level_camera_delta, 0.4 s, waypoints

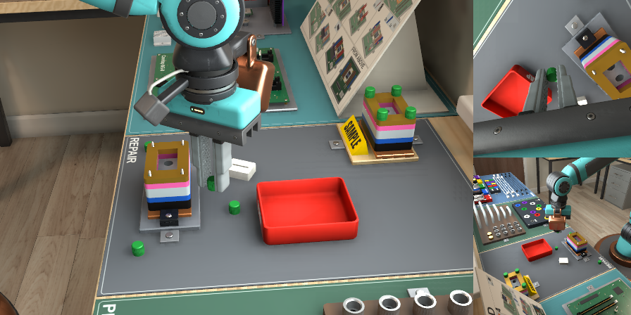R -42 421 602, -1 100 0, -88 -1 48, 14. Camera 506, -2 55 84, 100 3 0

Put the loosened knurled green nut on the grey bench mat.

R501543498499604500487
